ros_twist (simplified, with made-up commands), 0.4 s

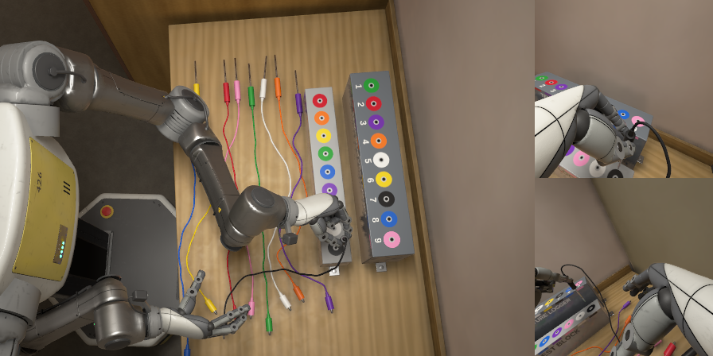R 407 -113 213, 54 67 -50, 78 -63 0, 104, tips 9 -10 133, 25 112 135, 7 113 135, -11 113 131. L 663 9 238, 50 -49 -71, -70 -72 0, 2, tips 16 -37 135, 18 -63 136, 7 -49 67, -11 -47 60. Base. Camera 512 -169 1460, -1 24 -97, 100 2 -1

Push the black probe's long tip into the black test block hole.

right_twist: {linear: {x: 0.000, y: 0.000, z: 0.000}, angular: {x: 0.00, y: 0.00, z: 0.00}}
right_gripper: {position: 0.104}
right_thumb: {thumb_x: 0.000, thumb_y: 0.000, thumb_z: 0.000}
right_index: {index_x: 0.000, index_y: 0.000, index_z: 0.000}
right_middle: {middle_x: 0.000, middle_y: 0.000, middle_z: 0.000}
right_ring: {ring_x: 0.000, ring_y: 0.000, ring_z: 0.000}
left_twist: {linear: {x: -0.002, y: 0.005, z: -0.093}, angular: {x: -0.02, y: 0.02, z: 0.00}}
left_gripper: {position: 0.000}
left_thumb: {thumb_x: 0.002, thumb_y: -0.001, thumb_z: -0.001}
left_index: {index_x: -0.002, index_y: 0.000, index_z: 0.001}
left_middle: {middle_x: 0.000, middle_y: 0.000, middle_z: 0.000}
left_ring: {ring_x: 0.000, ring_y: 0.000, ring_z: 0.000}
cmd_vel: {linear: {x: 0.000, y: 0.000}, angular: {z: 0.000}}
